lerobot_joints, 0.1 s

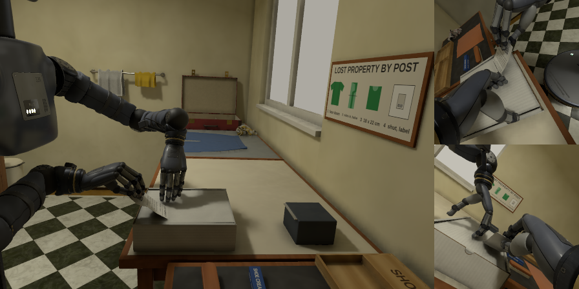R joints 30 38 -95 134 -59 -86 87, 394 -52 139, 75 14 -64, 63 11 76, 0, tips 15 40 124, 21 51 126, 5 52 125, -12 47 121, -28 49 110. L joints 53 34 -62 103 78 -79 -23, 446 71 100, -12 16 -98, -10 98 17, 80, tips 15 0 124, 21 -94 126, 4 -97 126, -12 -94 121, -27 -94 108. Torso joints 680. Base. Camera 556 -754 442, 5 97 -23, 100 -4 5
{"right_j1.pos": 30.3, "right_j2.pos": 38.4, "right_j3.pos": -94.5, "right_j4.pos": 133.9, "right_j5.pos": -59.1, "right_j6.pos": -85.7, "right_j7.pos": 86.8, "right_grip.pos": 0, "right_thumb_x.pos": 15.4, "right_thumb_y.pos": 40.5, "right_thumb_z.pos": 123.5, "right_index_x.pos": 21.4, "right_index_y.pos": 51.4, "right_index_z.pos": 125.8, "right_middle_x.pos": 4.7, "right_middle_y.pos": 52.4, "right_middle_z.pos": 124.8, "right_ring_x.pos": -12.2, "right_ring_y.pos": 47.1, "right_ring_z.pos": 120.8, "right_little_x.pos": -27.7, "right_little_y.pos": 49.3, "right_little_z.pos": 109.6, "left_j1.pos": 52.8, "left_j2.pos": 34.1, "left_j3.pos": -61.6, "left_j4.pos": 103.4, "left_j5.pos": 77.7, "left_j6.pos": -78.8, "left_j7.pos": -23.2, "left_grip.pos": 84, "left_thumb_x.pos": 15.0, "left_thumb_y.pos": 0.0, "left_thumb_z.pos": 124.3, "left_index_x.pos": 20.9, "left_index_y.pos": -93.6, "left_index_z.pos": 125.7, "left_middle_x.pos": 3.5, "left_middle_y.pos": -96.9, "left_middle_z.pos": 126.0, "left_ring_x.pos": -12.3, "left_ring_y.pos": -94.1, "left_ring_z.pos": 121.2, "left_little_x.pos": -27.4, "left_little_y.pos": -93.6, "left_little_z.pos": 107.6, "t1.pos": 680.0, "forward.pos": 0.0, "left.pos": 0.0, "turn_left.pos": 0.0}

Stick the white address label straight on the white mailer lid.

{"right_j1.pos": 32.6, "right_j2.pos": 37.7, "right_j3.pos": -93.7, "right_j4.pos": 135.2, "right_j5.pos": -56.1, "right_j6.pos": -86.8, "right_j7.pos": 85.0, "right_grip.pos": 0, "right_thumb_x.pos": 16.1, "right_thumb_y.pos": 47.9, "right_thumb_z.pos": 121.1, "right_index_x.pos": 20.3, "right_index_y.pos": 45.3, "right_index_z.pos": 122.7, "right_middle_x.pos": 4.4, "right_middle_y.pos": 49.4, "right_middle_z.pos": 123.3, "right_ring_x.pos": -11.9, "right_ring_y.pos": 47.8, "right_ring_z.pos": 121.3, "right_little_x.pos": -27.6, "right_little_y.pos": 49.2, "right_little_z.pos": 109.6, "left_j1.pos": 53.5, "left_j2.pos": 34.3, "left_j3.pos": -61.4, "left_j4.pos": 103.9, "left_j5.pos": 78.3, "left_j6.pos": -79.8, "left_j7.pos": -22.6, "left_grip.pos": 85, "left_thumb_x.pos": 14.8, "left_thumb_y.pos": -0.1, "left_thumb_z.pos": 124.3, "left_index_x.pos": 20.9, "left_index_y.pos": -93.8, "left_index_z.pos": 125.7, "left_middle_x.pos": 3.8, "left_middle_y.pos": -100.1, "left_middle_z.pos": 125.5, "left_ring_x.pos": -12.2, "left_ring_y.pos": -93.2, "left_ring_z.pos": 122.0, "left_little_x.pos": -27.6, "left_little_y.pos": -94.5, "left_little_z.pos": 106.8, "t1.pos": 680.0, "forward.pos": 0.0, "left.pos": 0.0, "turn_left.pos": 0.0}
